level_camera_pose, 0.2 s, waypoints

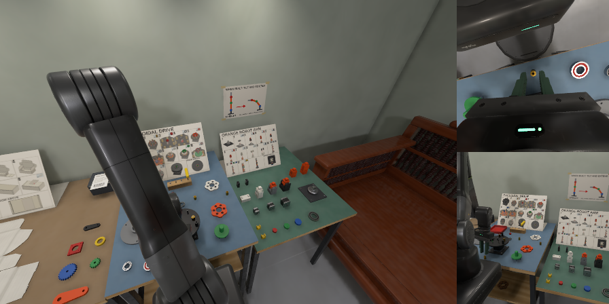R -181 688 309, 4 98 -20, -99 0 -17, 26. Base. Camera 740, 0 58 81, 100 0 0
R455672327504598480401500483026 B500500500

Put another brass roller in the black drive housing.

R455674327
